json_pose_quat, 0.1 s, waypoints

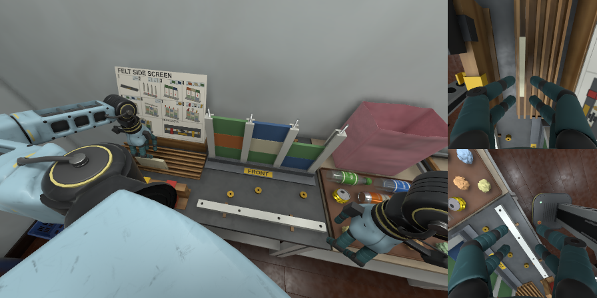R 346 -124 238, 0 0 -100, -100 0 0, 42, tips 18 -29 131, 19 29 131, -19 29 131, -19 -29 131. L 203 540 141, 0 -1 -100, 87 50 0, 22, tips 19 20 131, 19 -19 131, -19 -19 131, -19 20 131. Base. Head 41 52. Camera 108 50 664, 46 40 -79, 65 -76 0
{"right": {"position": [0.346, -0.124, 0.238], "rotation": [0.001, 0.709, -0.706, 0.002], "gripper": 0.042, "thumb": [0.018, -0.029, 0.131], "index": [0.019, 0.029, 0.131], "middle": [-0.019, 0.029, 0.131], "ring": [-0.019, -0.029, 0.131]}, "left": {"position": [0.203, 0.540, 0.141], "rotation": [0.003, 0.501, 0.865, -0.004], "gripper": 0.022, "thumb": [0.019, 0.020, 0.131], "index": [0.019, -0.019, 0.131], "middle": [-0.019, -0.019, 0.131], "ring": [-0.019, 0.020, 0.131]}, "base": [0.000, 0.000, 0.000], "head": [0.707, 0.913]}

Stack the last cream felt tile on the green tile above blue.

{"right": {"position": [0.347, -0.125, 0.238], "rotation": [0.002, 0.713, -0.701, 0.006], "ring": [-0.019, -0.030, 0.131]}, "left": {"position": [0.190, 0.563, 0.130], "rotation": [0.002, 0.499, 0.867, -0.001], "gripper": 0.023}, "base": [-0.001, 0.000, 0.001], "head": [0.703, 0.912]}
